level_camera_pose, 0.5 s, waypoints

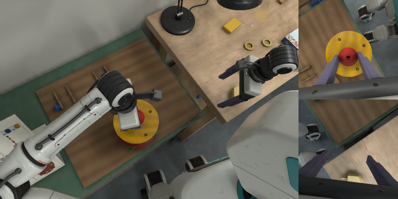R 329 718 307, -26 97 4, 16 0 99, 110. L -1 668 183, 17 98 3, 20 0 -98, 55. Base. Camera 871, 6 94 35, 100 -7 0
R582679327474597504516500599110 L500667296517598503520500402055 B500500500

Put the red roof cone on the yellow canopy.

L500670296517598503520500402046
